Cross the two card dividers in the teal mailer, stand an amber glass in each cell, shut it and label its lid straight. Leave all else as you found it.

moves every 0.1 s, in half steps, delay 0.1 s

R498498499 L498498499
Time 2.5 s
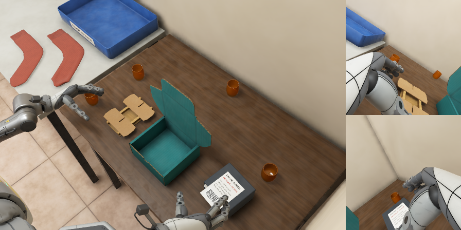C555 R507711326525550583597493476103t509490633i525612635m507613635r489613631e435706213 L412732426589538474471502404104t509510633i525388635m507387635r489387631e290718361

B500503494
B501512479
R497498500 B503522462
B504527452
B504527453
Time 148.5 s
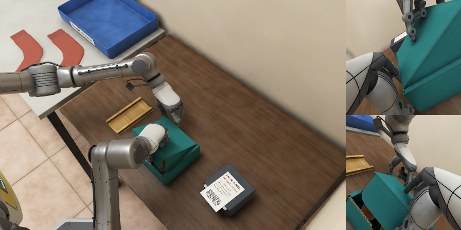C555 R472729378507599514546485587055t511501633i516599635m506547580r489543571e442726275 L483745411508597479432521570032t513483634i516416635m507453580r489456571e379695423

R494514491508500495500t501505501
R492512490508500495500t500504500i500498500
R491510492508498495500t500506501i500492501m500500499r500500499 Li501499501
R491508492t500507500i501489501m500500496r500500497
R493506493499500502500t500507500
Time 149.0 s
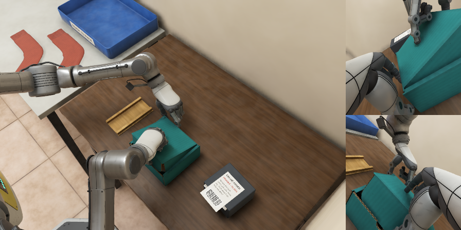C555 R471732377511597521545476586056t511502634i516602635m506547580r489543571e437727268 L483745411508597479432521570032t513483634i516415635m507453580r489456571e379695423

R493506493493500503500t499506500m500500497r500500497
R493506496493500503500t499504500i501490501m500500497r500500497 Li500501500
R497502498t499502500i501492501m500500497r500500497
Rt500503500m500500497r500501498
Rt500503500i501493501m500500499
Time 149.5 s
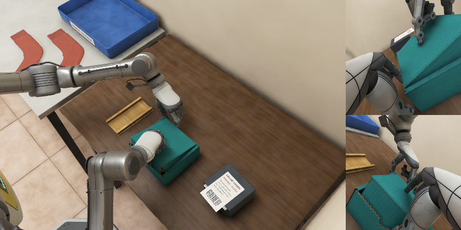C555 R470733376510598519546478586054t511504634i516601635m506547574r489544565e436727267 L483745411508597479432521570032t513483634i517415636m507453580r489456571e379695423

Rt500502500i501494501m500500501r500501501
R494504494492498505500t500501500i501495501m500500502r500500502
R493510493486498508500t500499500i501497500m500500505r500499505
R494512494487498506500t499497500i500498500m500500506r500499505
R495514497492498505500r500499504
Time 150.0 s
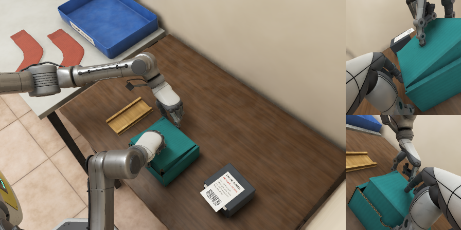C555 R469734375507599515546484588054t511504634i516602635m506547576r489544567e438727269 L483745411508597479432521570032t513483634i517415636m507453580r489456571e379695423

R495516497r500500502
R496518495497500501500i501497501
R498516496i501496502
R498514499i501494502 L499496502
L499480513
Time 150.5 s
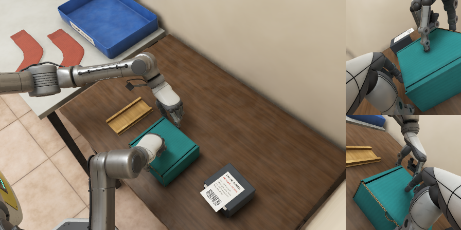C555 R469738374506599511545488588058t511501634i516604635m506547580r489543571e438727268 L483745411508597479432521570032t513483634i517415636m507453580r489456571e379695423

Ri502493501 L497460527
R498498499 L483440534
R498488499i502492501 L469430535
R497466501i501492501 L473452521
R497452501i500498500
